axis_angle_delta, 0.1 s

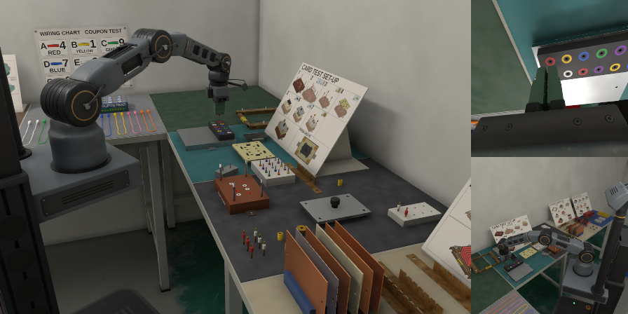R 667 123 87, -1 1 -100, -44 -90 0, 2. Base. Camera -333 -1030 557, 63 67 -40, 73 -69 -1

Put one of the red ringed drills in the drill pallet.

position: 0.2 -0.4 0.0; rotation: -0.47 -0.86 -0.18 0.2; gripper: 0.0
base: 0.0 0.0 0.0
